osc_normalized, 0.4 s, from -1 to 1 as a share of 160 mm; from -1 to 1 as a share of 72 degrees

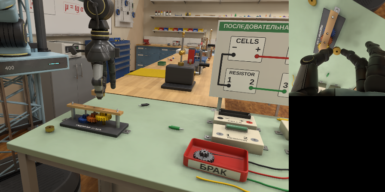R 643 76 938, -1 0 -100, -66 76 0, 22, tips 0 -24 176, 30 95 176, 0 21 178, -30 95 176. Camera 1235 -385 1148, -62 73 -29, 76 65 3

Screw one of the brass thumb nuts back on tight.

[0.332, -0.043, 0.035, 0.005, 0.000, 0.526, 0.91, 0.000, 0.000, 0.000, 0.000, 0.000, 0.000, 0.000, 0.000, 0.000, 0.000, 0.000, 0.000]
